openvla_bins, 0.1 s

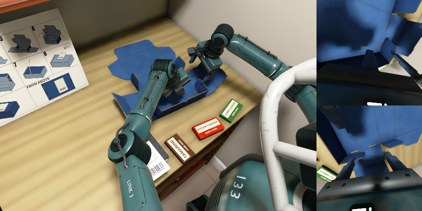R 163 -143 953, -24 42 88, -45 -85 28, 91. L 91 -53 926, 35 31 88, 80 -59 -12, 0. Base. Camera 758, 13 -58 -80

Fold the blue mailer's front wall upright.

128 128 128 128 128 128 213 133 129 118 130 131 126 4 128 128 128
